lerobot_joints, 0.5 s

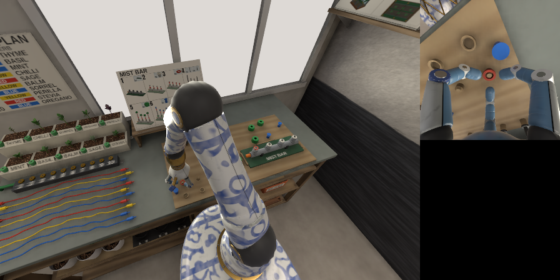R joints -18 31 2 125 -1 23 -9, 408 125 789, 1 1 -100, 87 50 1, 35, tips 0 -25 132, 22 13 132, -22 13 133. Torso joints 493. Base. Camera 14 125 1515, 62 -22 -75, -34 -94 0
{"j1.pos": -17.9, "j2.pos": 31.1, "j3.pos": 1.8, "j4.pos": 125.4, "j5.pos": -1.5, "j6.pos": 23.0, "j7.pos": -9.0, "grip.pos": 25, "thumb_x.pos": 0.0, "thumb_y.pos": -25.2, "thumb_z.pos": 132.3, "index_x.pos": 22.2, "index_y.pos": 13.0, "index_z.pos": 132.5, "middle_x.pos": -22.3, "middle_y.pos": 13.0, "middle_z.pos": 132.5, "t1.pos": 492.8, "forward.pos": 0.0, "left.pos": 0.0, "turn_left.pos": 0.0}

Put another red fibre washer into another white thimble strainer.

{"j1.pos": -17.9, "j2.pos": 32.5, "j3.pos": 1.7, "j4.pos": 125.5, "j5.pos": -1.6, "j6.pos": 21.5, "j7.pos": -9.1, "grip.pos": 17, "thumb_x.pos": 0.0, "thumb_y.pos": -20.7, "thumb_z.pos": 132.3, "index_x.pos": 16.0, "index_y.pos": 9.6, "index_z.pos": 132.6, "middle_x.pos": -16.2, "middle_y.pos": 9.6, "middle_z.pos": 132.7, "t1.pos": 492.9, "forward.pos": 0.1, "left.pos": 0.0, "turn_left.pos": 0.0}
